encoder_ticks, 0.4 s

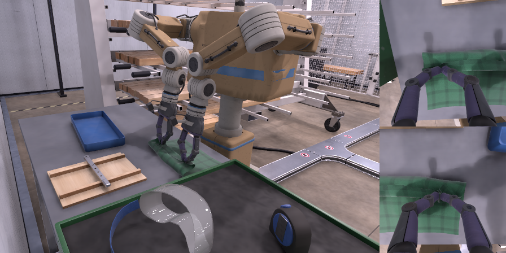R joints 96 -8 -117 97 -67 -9 -66, 350 -49 43, 20 -4 -98, -17 -99 0, 0, tips 0 -15 146, 0 2 144. L joints 99 7 -122 105 -57 -12 -94, 377 112 44, 20 -4 -98, -17 -99 0, 0, tips 0 5 144, 0 -10 144. Torso joints 570. Base. Camera 904 653 459, -66 -66 -37, -72 69 5
3137,1954,722,3149,1281,1946,1302,0,0,-15,146,0,2,144,3171,2126,663,3241,1394,1915,979,0,0,5,144,0,-10,144,570,0,0,2048

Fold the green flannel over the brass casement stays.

3137,1954,722,3149,1281,1946,1302,21,0,-19,146,0,19,147,3171,2126,663,3241,1394,1914,978,22,0,21,146,0,-19,147,570,0,0,2048
